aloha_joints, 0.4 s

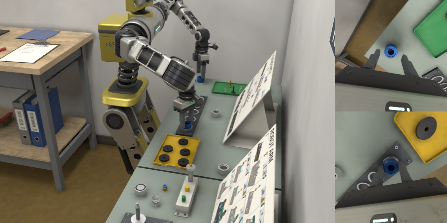R joints 86 42 -123 133 -118 67 -49, 264 -148 32, 0 0 -100, -55 -84 0, 38. L joints 26 92 -59 131 69 -64 72, 256 354 49, 0 0 -100, 46 -89 0, 60. Torso joints 436. Base. Camera 476 -1458 821, -19 85 -48, 98 21 -1
[0.454, 1.613, -1.033, 2.291, 1.197, -1.122, 1.249, 0.54, 1.494, 0.736, -2.141, 2.318, -2.066, 1.175, -0.861, 0.35, 0.436, 0.000, 0.000, 0.000]

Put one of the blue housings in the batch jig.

[0.420, 1.575, -1.063, 2.257, 1.124, -1.080, 1.269, 0.54, 1.495, 0.736, -2.141, 2.318, -2.065, 1.175, -0.861, 0.26, 0.436, 0.000, 0.000, 0.000]
